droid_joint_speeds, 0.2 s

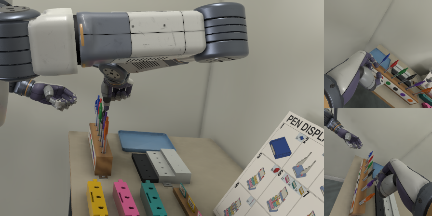R joints 101 33 -112 121 34 -39 81, 497 33 956, 16 26 -95, 72 63 29, 0, tips 21 44 80, 18 45 124, 7 43 75, -10 40 66, -22 39 60. L joints 23 72 -47 101 164 -18 -23, 537 262 900, 12 -93 -34, -99 -13 0, 7, tips 18 -31 106, 18 -63 108, 6 -44 74, -10 -41 66, -22 -39 60. Torso joints 661. Camera -258 -826 1245, 73 64 -23, 68 -73 13

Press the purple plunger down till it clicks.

[-0.01, 0.00, 0.00, 0.00, -0.02, -0.01, 0.01, 1.00, 0.000, 0.000, 0.000, 0.000, 0.000, 0.000, 0.000, 0.000, 0.000, 0.000, 0.000, 0.000, 0.000, 0.000, 0.000, -0.01, 0.00, 0.01, 0.00, 0.00, 0.00, 0.00, 0.92, 0.000, 0.000, 0.000, 0.000, 0.000, 0.000, 0.000, 0.000, 0.000, 0.000, 0.000, 0.000, 0.000, 0.000, 0.000, 0.000]
